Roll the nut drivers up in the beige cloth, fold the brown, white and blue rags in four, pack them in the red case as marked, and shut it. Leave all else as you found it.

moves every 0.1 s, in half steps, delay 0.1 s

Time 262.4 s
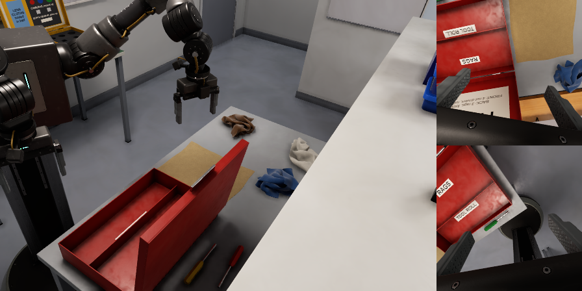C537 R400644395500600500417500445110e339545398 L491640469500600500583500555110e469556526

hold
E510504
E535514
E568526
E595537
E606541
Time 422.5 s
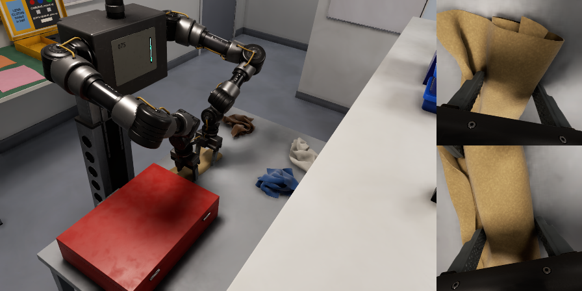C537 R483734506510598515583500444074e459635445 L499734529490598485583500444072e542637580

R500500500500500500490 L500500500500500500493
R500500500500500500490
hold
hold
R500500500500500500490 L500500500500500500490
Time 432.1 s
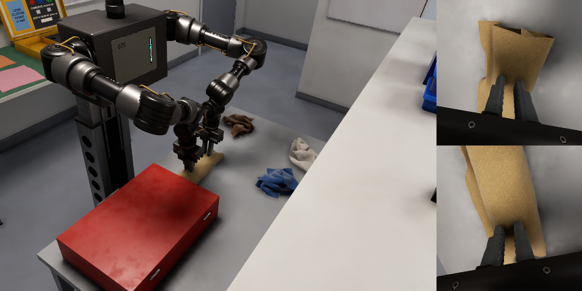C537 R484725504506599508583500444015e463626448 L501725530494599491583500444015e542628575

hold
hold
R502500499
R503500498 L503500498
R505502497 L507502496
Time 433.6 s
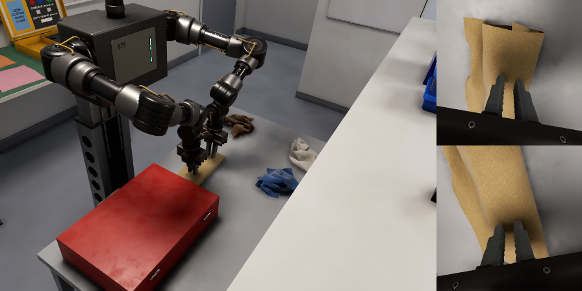C537 R488726501506599508583500444015e462626447 L505725527494599491583500444015e543628576

R512502492 L513500491
R512502492 L512500492
R512502492503500501500 L512502492
R512502492 L512502490
R513502491500500500500 L512502490
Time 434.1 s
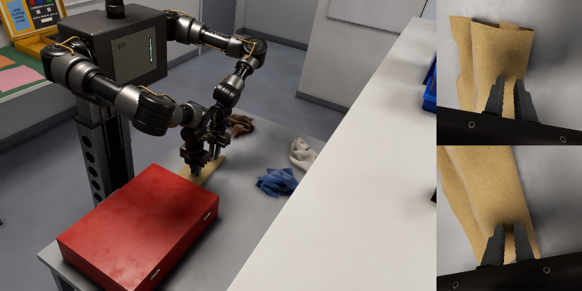C537 R491726499506599508583500444015e462626447 L508726525494599491583500444015e543628576

R513500494 L512502490
R513500494 L512502492
R512500492 L510502493
R512502492 L512502492
R510502493 L511502491
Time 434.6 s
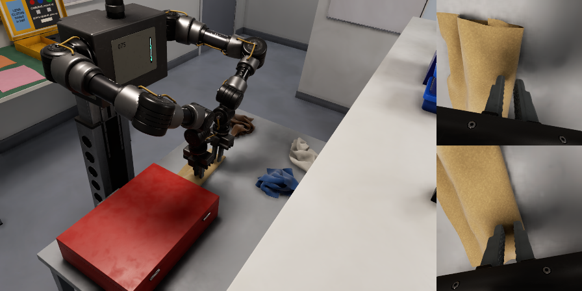C537 R494726497506599509583500444015e462626447 L511726523494599491583500444015e542628575

R510502493 L509500492
R510502493 L510500493
R508502495 L510500493
R507502496 L508502495
R507502496 L507502496
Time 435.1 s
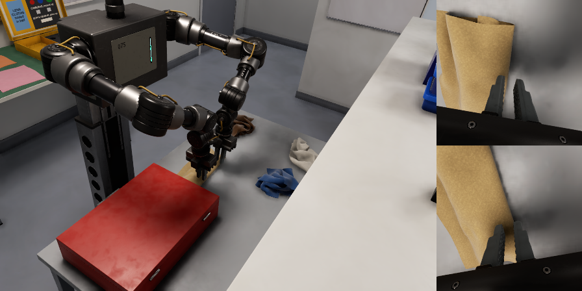C537 R497727495506599509583500444015e462626447 L514727521494599491583500444015e542628575

R507502496 L507502496
R505500497 L505502497
R505500497 L505502497
R503502498 L503502498
hold
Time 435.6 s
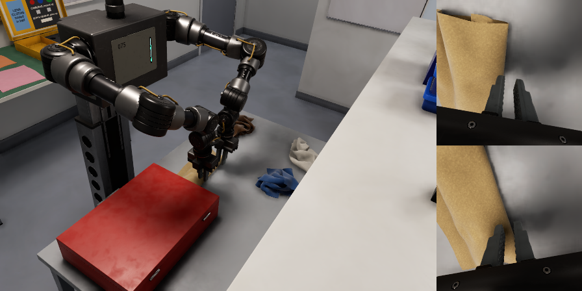C537 R499727494506599509583500444015e462626447 L516727520494599491583500444015e542628574

hold
hold
R491482501500498500495 L494484509502500499495
R481466503498498501492 L488468518503500498492
R472460509 L483460525
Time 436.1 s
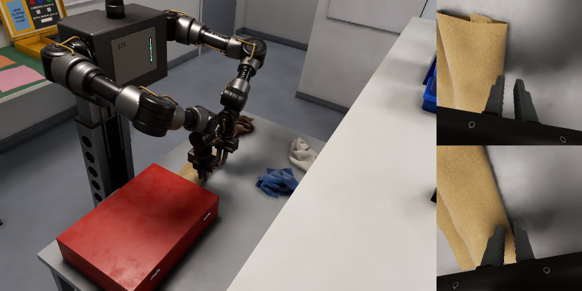C537 R498727494505599509583500444015e462626447 L516727520494599492583500444014e542628574

R464468514498500501500 L479468533502500499500
R460482516497500502500 L475482538503500498500
R458496520 L471496543503500498495
R453502523497500502500 L464502547503500498500
R448504527497500502495e509500513 L461504554503500498500
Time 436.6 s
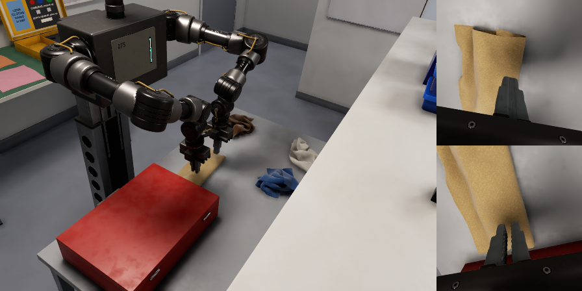C537 R491720497505600507583500445008e461622446 L511720527496600493583500444000e544624577

R448504527497500502500 L458504553503500498500
R453506526497500502500 L462506551504500499500e500502500
R459508522498500504500 L468508542504500499500e497506495
R469508515 L476508530503500498500e498508494
R478512507498500501500 L483514518
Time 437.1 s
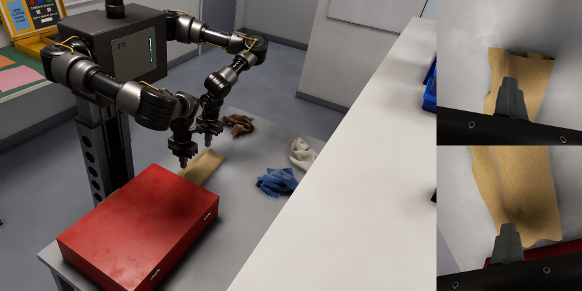C537 R478722504503600504583500445000e463623449 L501722541498600496583500444000e544625579

R485520503 L489520512
R489528502 L492528510
R491536501 L493534507
R493540500 L494538506
R493538500 L496538505
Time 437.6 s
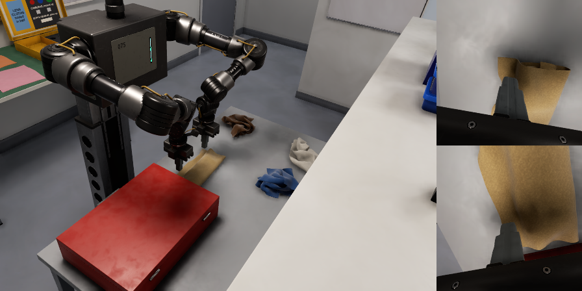C537 R474727505502600503583500445000e464629450 L498727545498600497583500444000e543631579

R496532501 L498532504
R497524499 L497524502
R498514501 L498514501
L498506501
R500500500
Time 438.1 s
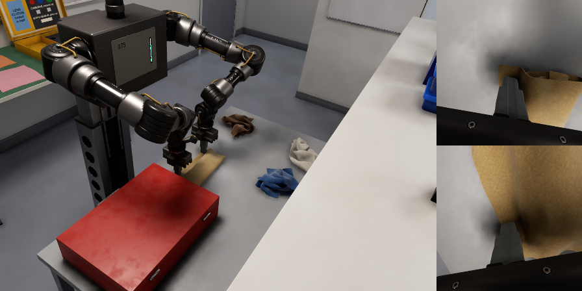C537 R473735505502600503583500444000e463635451 L497735546498600497583500444000e542638580

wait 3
R500500500 L500500500
R500502500 L500502500
R500504500
R498504501 L498504501
R497502502
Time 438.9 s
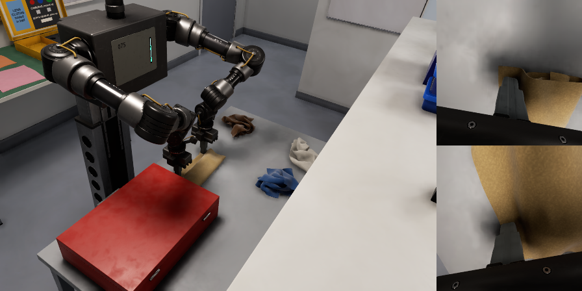C537 R473735505502600503583500445000e462635451 L497735546498600497583500444000e542638580

R493502504 L495502503
R490502507 L492502505
R485502510 L488502508
R483502511501500502500 L485502510
R480502513 L483502511
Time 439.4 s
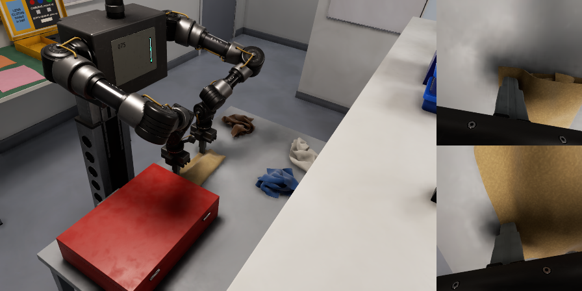C537 R471735506503600503583499445000e463636452 L496735546499600497583500444000e542639580

R480502513 L483502511
R478502514 L483502511
R478502514 L483502511
R479502516 L483502511
R481502515 L485502510
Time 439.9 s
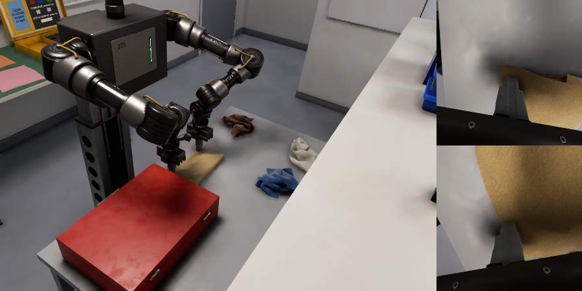C537 R466735510502600503583500444000e463638453 L491735549499600497583500444000e541640578

R483502511 L487502509
R486502507 L489502509
R490502507 L492502505
hold
hold
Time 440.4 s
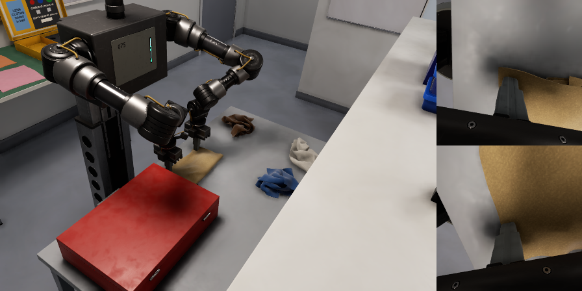C537 R463735512502600503583500444000e464639455 L489735551499600497583500444000e540641577

hold
hold
R498488501 L500488500499500503500
R501472502502502499500 L499472498498500504500
R506458501 L499458496
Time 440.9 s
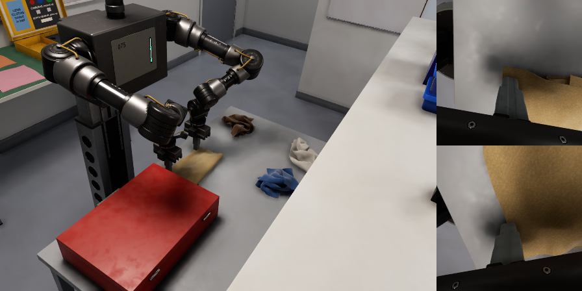C537 R462735512502600503583500444000e464639455 L489735551498600497583500444000e540641578

R506454501502500499500 L500454493497500502500
R507458500502500499500 L502458489497500502500
R510466501503500498510 L503466486498500504510
R518476495503500498507 L507476478498500504507
R529484490503500498510 L512484468498500501510
